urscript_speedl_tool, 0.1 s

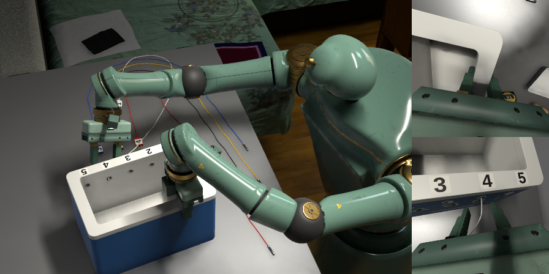R -247 1187 1068, -6 80 -59, -85 -35 -38, 45. L -47 1159 926, 1 100 0, 41 0 -91, 25. Camera 1302, 0 71 71, 100 0 0

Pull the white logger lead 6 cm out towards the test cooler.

speedl(in_tool([-0.033, -0.009, -0.001, 0.05, 0.64, -0.01]), a=5) # right
rq_move(152) # right
speedl(in_tool([0.000, 0.000, 0.000, 0.00, 0.00, 0.00]), a=5) # left
rq_move(255) # left
